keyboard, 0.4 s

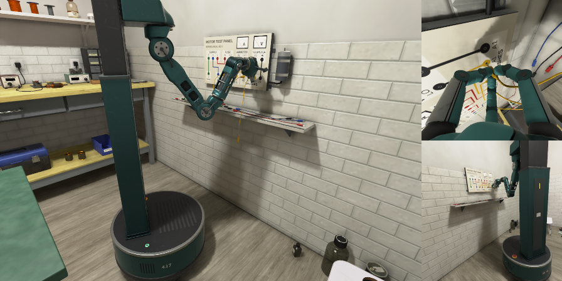R 241 116 1302, 32 51 80, -76 64 -10, 6, tips 0 -8 151, 12 7 151, -11 6 151. Base. Camera 1133, 0 37 93, 100 -1 0

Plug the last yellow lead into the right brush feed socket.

> d3 f1 w5 x6 index 0 -1 0
